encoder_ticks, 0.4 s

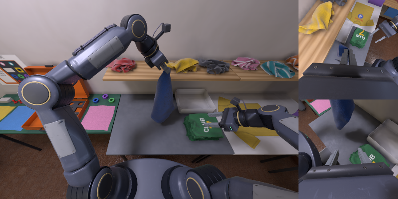R joints -14 -15 -47 118 16 60 -97, 327 -318 303, 40 52 -75, 80 -61 0, 62. L joints -2 36 64 66 -33 75 -15, 469 -83 514, 20 -59 -78, -95 -32 0, 4. Torso joints 518. Base. Head 0 48. Camera 51 -1 770, 67 0 -74, 0 -100 0
1894,1878,1518,3394,2227,2734,946,62,2020,2455,2777,2800,1672,2897,1873,4,518,0,0,2048,2049,2594

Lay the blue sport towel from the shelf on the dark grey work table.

1905,1903,1492,3358,2206,2759,925,58,1937,2570,2752,2695,1645,2922,1780,0,518,0,0,2048,2051,2593
